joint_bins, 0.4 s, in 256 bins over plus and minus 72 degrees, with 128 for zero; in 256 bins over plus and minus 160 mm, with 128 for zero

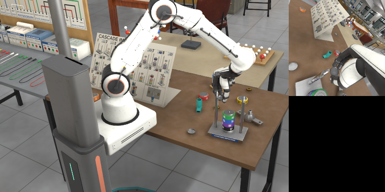R joints 41 30 102 21 76 -149, 516 -229 163, 2 1 -100, 48 88 2, 32, tips 22 39 177, 34 92 179, 9 92 178, -15 59 83, -31 58 75. Torso joints 572. Base. Camera -750 -1041 1083, 58 63 -52, 70 -71 -7

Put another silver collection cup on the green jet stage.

142 131 121 116 141 117 31 128 128 128 128 128 128 128 128 128 128 128 128 128 128 128 128 128 128 128
